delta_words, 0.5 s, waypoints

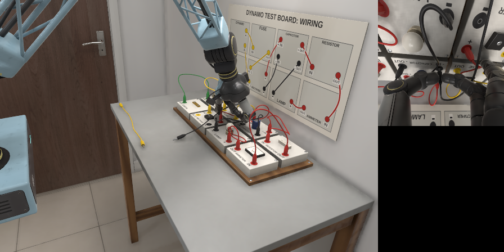R 186 433 918, 33 91 23, -49 -4 87, 3, tips 0 -16 159, 30 95 176, 0 11 162, -30 94 176. Camera 503, 0 46 89, 100 0 0

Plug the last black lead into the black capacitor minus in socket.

R down 6 tipaway 5 tipleft 3 close 3t500519487i500499501m500471477r500500500
